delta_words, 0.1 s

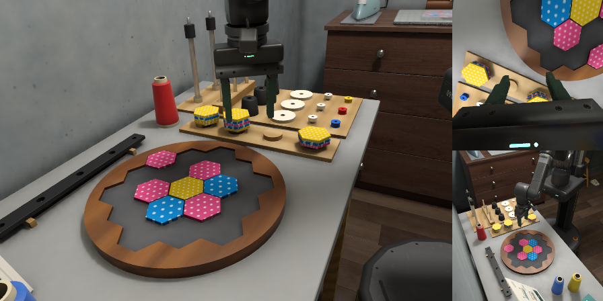R 26 238 535, 0 100 0, -100 0 -6, 64. Camera 334, -4 51 86, 100 7 0

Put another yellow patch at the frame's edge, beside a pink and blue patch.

R right 51 down 4 away 6 ccw 1
